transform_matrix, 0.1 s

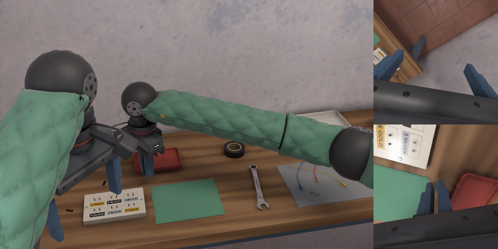R 1002 -355 808, 0 0 -100, 96 -28 0, 8. L 795 1 1060, 0 0 -100, 0 100 0, 110. Camera 368 308 1515, 51 -68 -53, -81 -58 -4
right matrix: 0.280 0.960 -0.003 1.002 0.960 -0.280 0.003 -0.355 0.002 -0.004 -1.000 0.808; gripper: 0.008
left matrix: -1.000 0.000 -0.001 0.795 0.000 1.000 0.002 0.001 0.001 0.002 -1.000 1.060; gripper: 0.110

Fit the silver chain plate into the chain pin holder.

right matrix: 0.427 0.904 -0.004 1.002 0.904 -0.427 0.004 -0.327 0.002 -0.005 -1.000 0.814
left matrix: -1.000 0.001 -0.001 0.795 0.001 1.000 0.001 0.001 0.001 0.001 -1.000 1.059
